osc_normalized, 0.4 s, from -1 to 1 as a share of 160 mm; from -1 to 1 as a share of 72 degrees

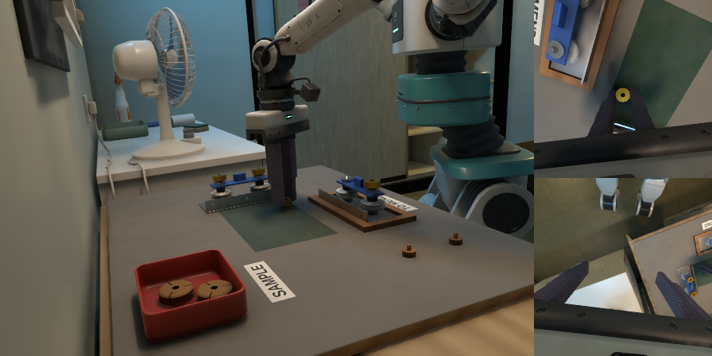R 373 8 353, 0 0 -100, 0 100 0, 128. L 406 411 38, 0 0 -100, 52 85 0, 25. Base. Camera 295 1189 273, 17 -95 -24, -98 -16 -8

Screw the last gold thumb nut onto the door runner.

[0.000, 0.000, 0.000, 0.000, 0.000, 0.000, -1.00, -0.096, -0.002, 0.340, 0.000, -0.002, 0.252, 1.00, 0.000, 0.000, 0.000]
